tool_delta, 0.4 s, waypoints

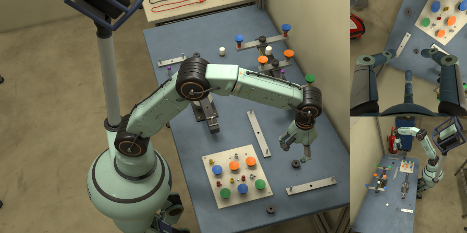R 298 1310 872, -1 100 0, -23 0 97, 62, tips 0 -39 146, 34 19 146, -34 19 146. Base. Camera 1597, -7 78 62, 100 9 0

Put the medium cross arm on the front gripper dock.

R419503617501499501501t500500500i500501500m500501500 B500500500
